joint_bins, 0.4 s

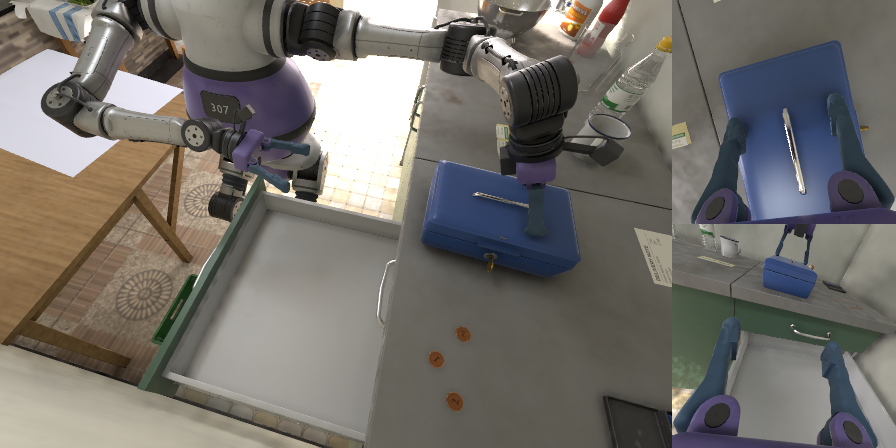R joints 71 -1 -89 94 -140 12 32, 371 290 326, 5 99 -14, 100 -5 0, 100. L joints 142 84 -126 79 63 -100 74, 395 739 391, 2 47 -88, 100 -4 0, 100. Torso joints 131. Camera 802 478 790, -55 -12 -82, -26 97 3

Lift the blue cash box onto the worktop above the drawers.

128 132 128 132 129 128 127 255 126 126 128 120 129 132 123 255 128
